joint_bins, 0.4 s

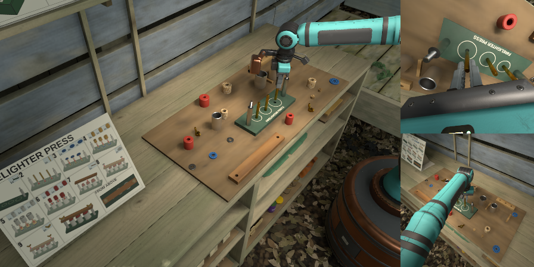R joints -4 6 98 0 76 -16, 712 45 130, 0 0 -100, -35 94 0, 11. Camera 514 1213 960, 31 -64 -70, -90 -44 0

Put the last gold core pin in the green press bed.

128 128 132 128 124 128 0
